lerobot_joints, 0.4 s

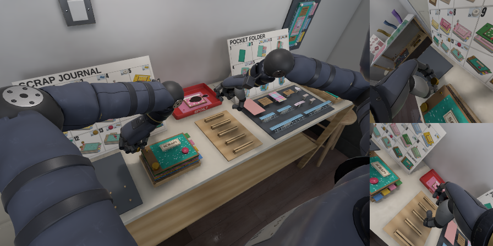R joints 77 63 -66 126 66 -78 46, 489 -215 173, 0 0 -100, 97 26 -1, 24, tips 17 20 106, 17 74 108, 7 44 74, -10 40 66, -22 39 60. L joints 105 14 -114 95 88 -103 155, 517 113 100, 0 0 -100, -19 -98 0, 17, tips 15 -31 124, 24 -65 126, 6 -62 124, -10 -43 56, -22 -42 51. Torso joints 603. Base. Camera 106 206 598, 61 -39 -69, -50 -86 6
{"right_j1.pos": 77.2, "right_j2.pos": 63.4, "right_j3.pos": -65.8, "right_j4.pos": 126.0, "right_j5.pos": 66.4, "right_j6.pos": -77.8, "right_j7.pos": 46.1, "right_grip.pos": 25, "right_thumb_x.pos": 16.6, "right_thumb_y.pos": 19.8, "right_thumb_z.pos": 106.5, "right_index_x.pos": 16.6, "right_index_y.pos": 73.9, "right_index_z.pos": 107.5, "right_middle_x.pos": 6.6, "right_middle_y.pos": 43.5, "right_middle_z.pos": 73.7, "right_ring_x.pos": -9.8, "right_ring_y.pos": 40.4, "right_ring_z.pos": 65.9, "right_little_x.pos": -21.6, "right_little_y.pos": 38.7, "right_little_z.pos": 59.7, "left_j1.pos": 105.2, "left_j2.pos": 14.5, "left_j3.pos": -114.2, "left_j4.pos": 94.9, "left_j5.pos": 87.8, "left_j6.pos": -102.7, "left_j7.pos": 154.9, "left_grip.pos": 18, "left_thumb_x.pos": 14.8, "left_thumb_y.pos": -30.9, "left_thumb_z.pos": 124.2, "left_index_x.pos": 23.6, "left_index_y.pos": -64.8, "left_index_z.pos": 125.7, "left_middle_x.pos": 5.6, "left_middle_y.pos": -61.8, "left_middle_z.pos": 124.5, "left_ring_x.pos": -10.2, "left_ring_y.pos": -43.2, "left_ring_z.pos": 56.0, "left_little_x.pos": -22.3, "left_little_y.pos": -41.5, "left_little_z.pos": 50.9, "t1.pos": 603.0, "forward.pos": 0.0, "left.pos": 0.0, "turn_left.pos": 0.0}

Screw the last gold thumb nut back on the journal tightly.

{"right_j1.pos": 77.1, "right_j2.pos": 63.5, "right_j3.pos": -65.9, "right_j4.pos": 126.1, "right_j5.pos": 66.3, "right_j6.pos": -77.7, "right_j7.pos": 46.2, "right_grip.pos": 25, "right_thumb_x.pos": 16.6, "right_thumb_y.pos": 19.9, "right_thumb_z.pos": 106.5, "right_index_x.pos": 16.5, "right_index_y.pos": 73.9, "right_index_z.pos": 107.5, "right_middle_x.pos": 6.6, "right_middle_y.pos": 43.5, "right_middle_z.pos": 73.8, "right_ring_x.pos": -9.9, "right_ring_y.pos": 40.5, "right_ring_z.pos": 66.0, "right_little_x.pos": -20.6, "right_little_y.pos": 38.6, "right_little_z.pos": 59.7, "left_j1.pos": 104.0, "left_j2.pos": 9.9, "left_j3.pos": -113.9, "left_j4.pos": 89.2, "left_j5.pos": 96.4, "left_j6.pos": -105.3, "left_j7.pos": 166.3, "left_grip.pos": 2, "left_thumb_x.pos": 15.9, "left_thumb_y.pos": -38.9, "left_thumb_z.pos": 122.2, "left_index_x.pos": 22.5, "left_index_y.pos": -57.9, "left_index_z.pos": 123.8, "left_middle_x.pos": 5.6, "left_middle_y.pos": -59.9, "left_middle_z.pos": 123.8, "left_ring_x.pos": -10.3, "left_ring_y.pos": -42.9, "left_ring_z.pos": 56.3, "left_little_x.pos": -21.1, "left_little_y.pos": -41.5, "left_little_z.pos": 51.1, "t1.pos": 603.5, "forward.pos": 0.0, "left.pos": -0.1, "turn_left.pos": 0.0}
